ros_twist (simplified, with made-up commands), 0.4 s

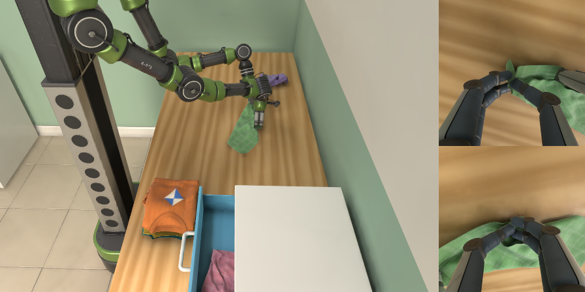R 602 136 795, 0 -5 -100, -11 -99 5, 0, tips 0 -4 141, 12 8 144, -12 5 143. L 576 255 837, 19 10 -98, 14 -99 -8, 0, tips 0 5 142, 12 -8 145, -12 -6 144. Base. Camera 472 -1086 1765, -3 74 -67, 100 3 -1

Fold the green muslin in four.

right_twist: {linear: {x: 0.000, y: 0.000, z: 0.000}, angular: {x: 0.00, y: 0.00, z: 0.00}}
right_gripper: {position: 0.000}
right_thumb: {thumb_x: 0.000, thumb_y: 0.000, thumb_z: 0.000}
right_index: {index_x: 0.000, index_y: 0.000, index_z: 0.000}
right_middle: {middle_x: 0.000, middle_y: 0.000, middle_z: 0.000}
left_twist: {linear: {x: 0.000, y: 0.000, z: 0.000}, angular: {x: 0.00, y: 0.00, z: 0.00}}
left_gripper: {position: 0.000}
left_thumb: {thumb_x: 0.000, thumb_y: 0.000, thumb_z: 0.000}
left_index: {index_x: 0.000, index_y: 0.000, index_z: 0.000}
left_middle: {middle_x: 0.000, middle_y: 0.000, middle_z: 0.000}
cmd_vel: {linear: {x: 0.000, y: 0.000}, angular: {z: 0.000}}
